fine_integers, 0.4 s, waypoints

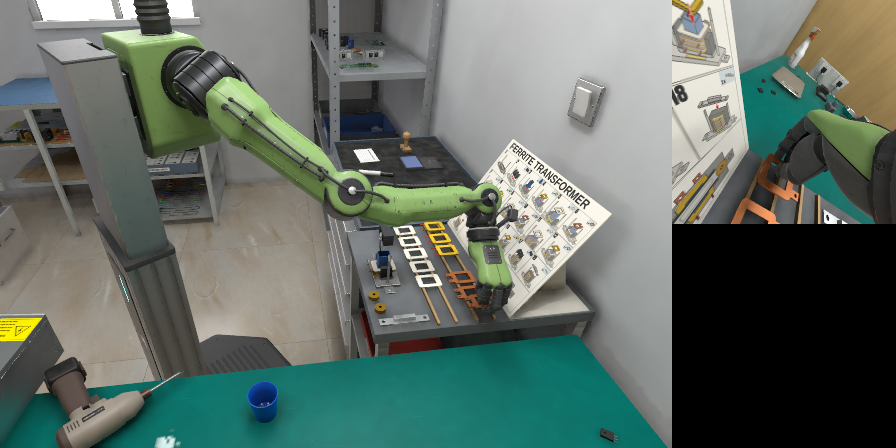R 397 -662 892, -6 0 -100, -54 -84 3, 4, tips 15 37 124, 23 56 125, 6 56 125, -10 38 62. Base. Camera -266 -961 1519, 53 65 -54, 77 -64 -1
39689,-66218,89177,29949,-8833,-833,427,1502,3684,12444,2323,5606,12531,574,5617,12506,-985,3770,6199,0,0,0

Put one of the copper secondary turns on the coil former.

39650,-66191,99590,29964,-8835,-811,0,1653,5091,11928,2182,4828,12250,544,4965,12216,-990,3843,6137,5,0,0
